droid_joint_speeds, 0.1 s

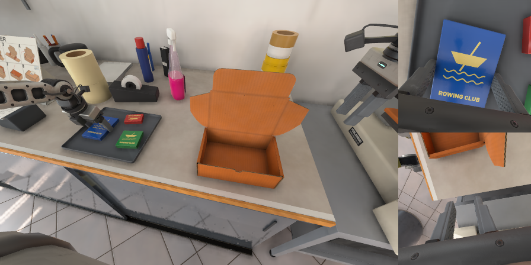R joints 109 50 -96 94 -73 95 -49, 461 -239 242, -1 8 -100, 100 6 0, 29. L joints 96 74 -121 74 -80 51 -1, 463 536 19, 25 1 -97, 3 -100 0, 85. Torso joints 484. Base. Head 14 46. Camera 118 20 459, 68 17 -72, 25 -97 0

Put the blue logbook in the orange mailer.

[0.00, 0.02, 0.00, 0.02, 0.00, 0.00, 0.00, 0.74, 0.36, 0.19, 0.12, 0.25, -0.22, 0.43, 0.14, 0.28, 0.001, 0.000, 0.000, 0.00, 0.00, 0.00]
